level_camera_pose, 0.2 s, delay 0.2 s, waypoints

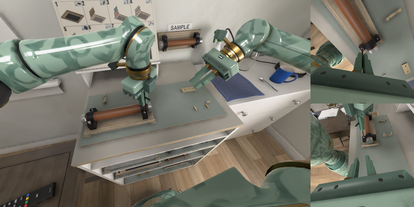R 146 261 321, -71 66 -24, -33 -1 95, 20. L -45 309 275, 0 100 1, 56 -1 83, 4. Base. Head -20 49. Camera 444, 0 76 65, 100 0 0
R537565330429566476467499595020 L489577319500600501556499583004 B500500500 E500500

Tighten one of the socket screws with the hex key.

R537565330429566476467500594020 L489579319500600501491499600000
